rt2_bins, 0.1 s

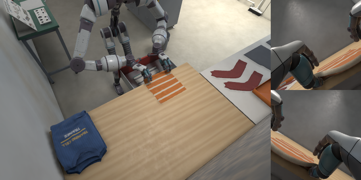R 603 -29 844, 78 9 -62, 61 8 79, 40, tips 21 18 154, 30 80 154, 6 77 155. L 598 174 845, 79 -7 -61, -61 5 -79, 38, tips 22 -18 154, 30 -77 155, 6 -75 154. Base. Camera 1301 -560 1971, -49 28 -83, 50 87 0

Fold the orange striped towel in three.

0 128 128 128 128 128 128 184 128 128 128 128 127 128 128 127 128 128 128 128 128 128 128 187 128 128 128 128 129 128 128 129 128 128 128 128
